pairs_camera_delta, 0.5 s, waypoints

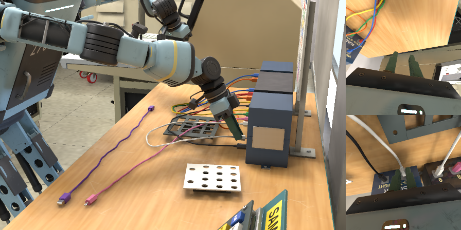R 188 55 1329, 48 86 18, 23 -32 92, 15. L 49 -238 1756, 38 71 59, -65 -25 72, 31. Base. Camera 528, 0 -94 -33

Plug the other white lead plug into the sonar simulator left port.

R: position x=+22 y=+4 z=-5 rotation rx=+0.0 ry=+0.1 rz=-0.4 grip=-15 | L: position x=+1 y=+1 z=+0 rotation rx=+0.0 ry=+0.0 rz=+0.1 | base forward=+0 left=+0 turn_left=+0.0
